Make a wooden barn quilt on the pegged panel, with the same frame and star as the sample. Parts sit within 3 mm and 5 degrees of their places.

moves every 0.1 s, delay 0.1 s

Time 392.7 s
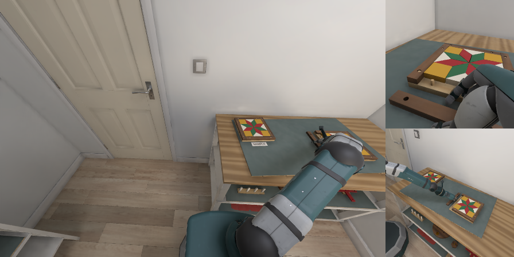C545 R702659384503580560600500495023t515520625i515572626m507543571e608580304

Rt500501500
R500499500
R500493500m500500501
R500487500
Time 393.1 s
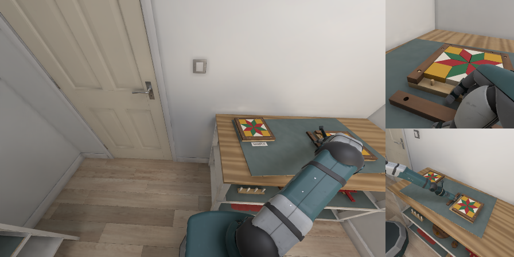C545 R702658384503580560600500495022t515521625i515573626m506543574e608579304

R500489500498499500500
R500495500496497500500
R500499501496497500500
hold
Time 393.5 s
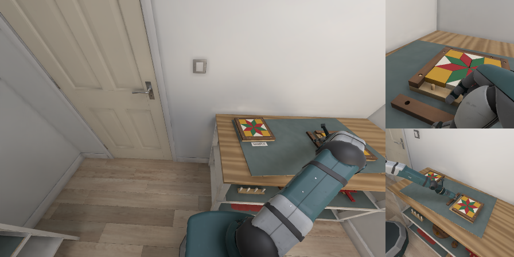C545 R702655384502582557600500498022t515521625i515573626m506543574e608578304

hold
hold
R499508499504503500500t500506500i500493500
R498514499507505500500
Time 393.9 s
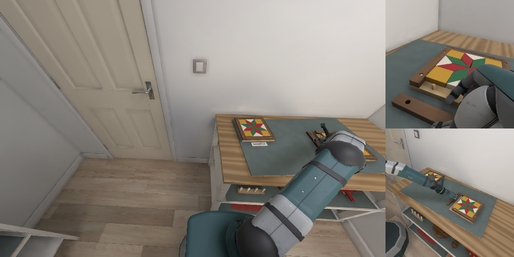C545 R702655384501582557600499498022t515521625i515572626m506543574e608578304

R499512500t500506500i500493500
Rt500506499i500493499
R500500500t500506500i500493500
Rt500502500i500496500
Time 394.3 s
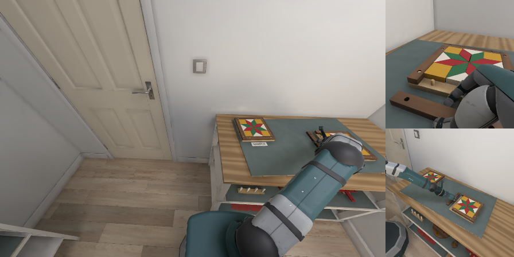C545 R702659384504579562600500494011t515528625i515564626m506543574e608579304

Rt500503499i500495499m500500499
R500498500t500504498m500500497
R500486500t501508498i501493498
R500473500m500500497
R500473500m500500497
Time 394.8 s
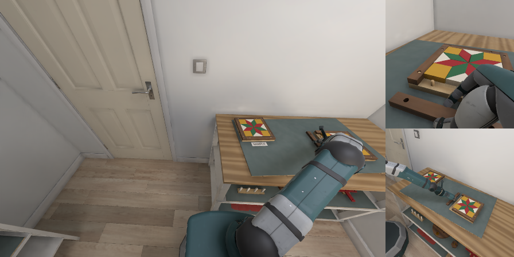C545 R702656384504579561600500494010t515528624i515563626m506543572e607576303

R499483500
R500488500
R500488500
R500491500
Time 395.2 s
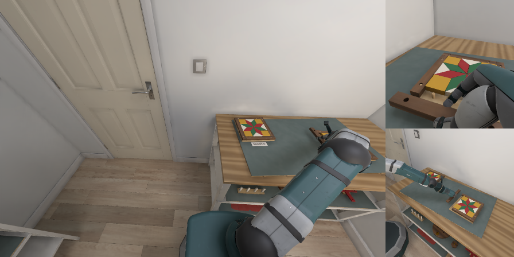C545 R702648384504579561600500494010t515529625i515563626m506543569e606573303

R500496500
hold
hold
R489500513500498500500
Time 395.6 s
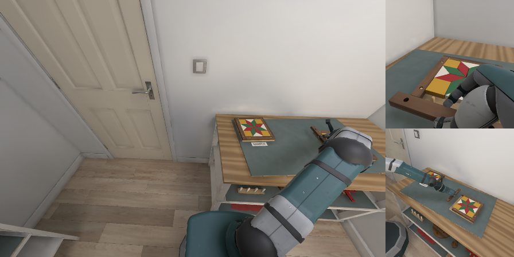C545 R702646384504579561600500494010t515529625i515563626m506543569e605573302

R478500527500495500500
R469499537500493500500
R466499539500493500500
R463500540500492500500
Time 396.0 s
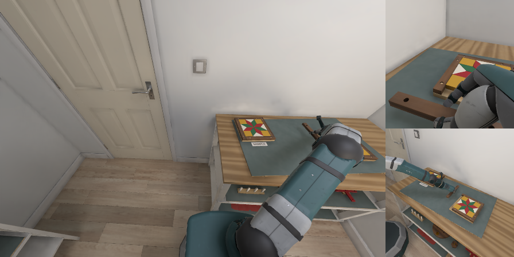C545 R693646395499579562600500501010t515529625i515563626m506543569e603573306

R461500540500492500500
R463500536500493500500
R468499529500494500500
R480500517
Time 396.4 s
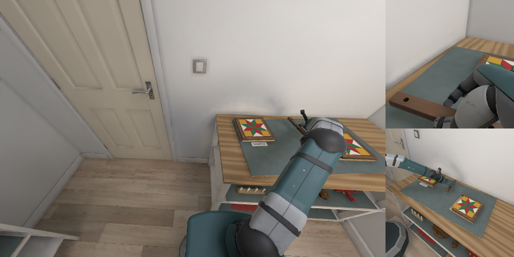C545 R678646409493579561599500512010t515529625i515563626m506543569e597573312

R492500507
hold
R499500501500500500500
hold
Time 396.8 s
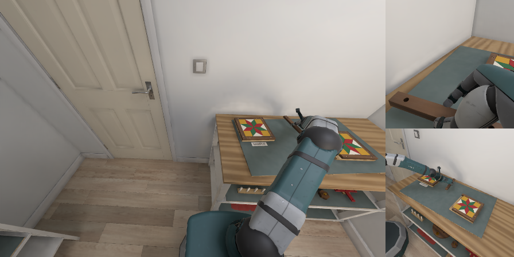C545 R674647412491579561599500514010t515529625i515563626m506543569e595573314

R500499500
B500500496
B500500485
B500500468
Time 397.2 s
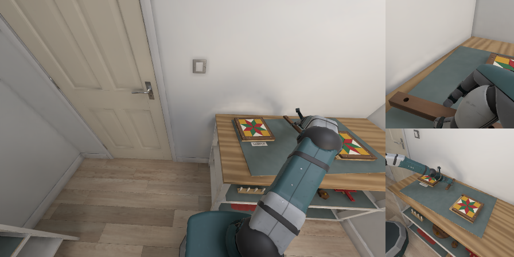C545 R674646412491579561599500514010t515529625i515563626m506543569e595573314

R501500499 B500500452
R501500499 B500500440
R501500499 B500500432
B500500428
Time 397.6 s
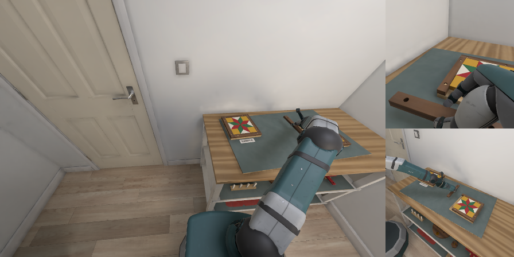C545 R674646412491579561599500514010t515529625i515563626m506543569e594573315

B499500427
B499500431
B499500439
B499500451
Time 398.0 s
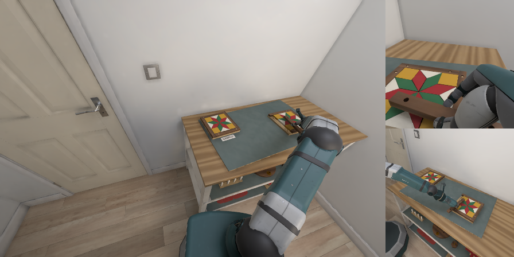C545 R675646412491579561599500514010t515529625i515563626m506543569e594573315

B499500467
R499499500 B499500483
B494500495
R499500501 B484500501
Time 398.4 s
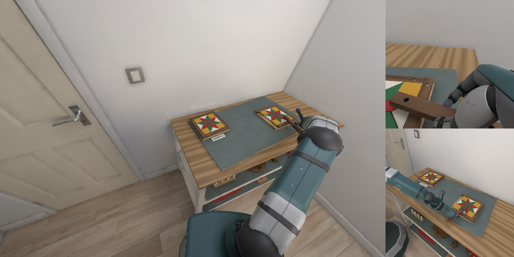C545 R674646412491579561599500514010t515529625i515563626m506543569e595573314

R499499499 B475500500
B477500495
B489500494
B498500505
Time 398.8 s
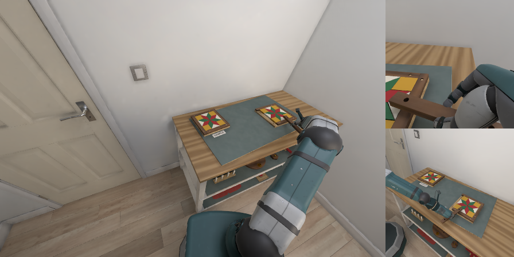C544 R674646413491579561599500514010t515529625i515563626m506543569e596573315

B501500526
R498499501t500506499i501493498m500500499 B500500547
B499500560
R499501501 B498500569
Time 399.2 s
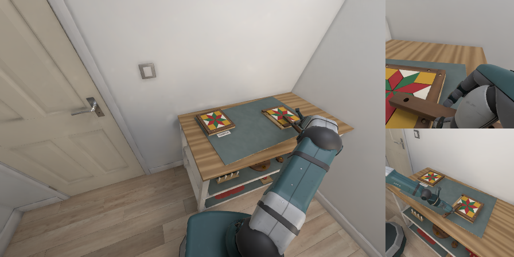C545 R674646413491579561599500514010t515528625i515562626m506544569e597573313

B498500573
B499500573
R500500500 B499500571
B500500564
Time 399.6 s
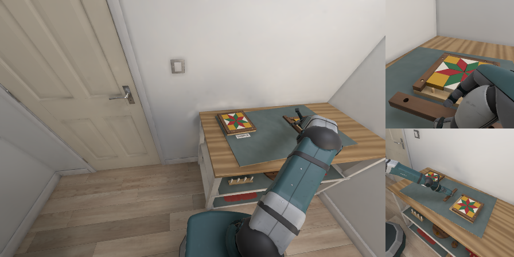C545 R674646413491579561599500514010t515528625i515562626m506544568e597573312

R500499500 B500500553
B500500539
R501500500 B500500523
hold
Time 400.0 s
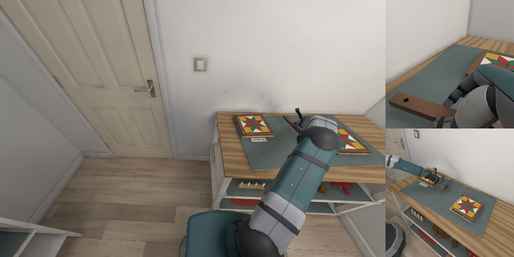C545 R674646413491579561599500514010t515528625i515562626m506544568e596573313

R501500499
hold
hold
hold
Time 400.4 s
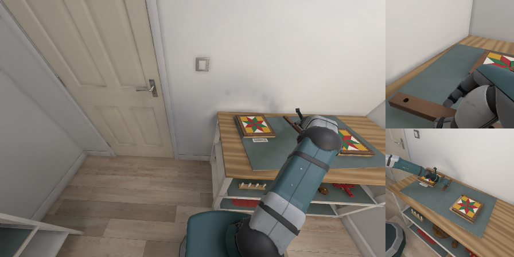C545 R674646412491579561599500514010t515528625i515562626m506544568e595573314

R500500500
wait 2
R520500490500502499500
R541500479501505497500
R555500470501507496500
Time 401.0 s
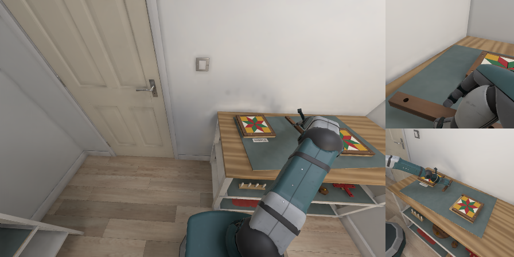C545 R680646410493579561599499512010t515528625i515562626m506544568e597574313

R558500466501507496500
R559499462500507495500
R559501460500507495500
R553504461500507496500
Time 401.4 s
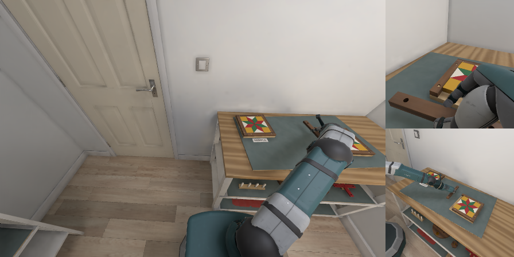C545 R703646396504579562600493502010t515528625i515562626m506544568e606581309

R544508466500506497500
R526508478
R510506491
R502503498500500499500
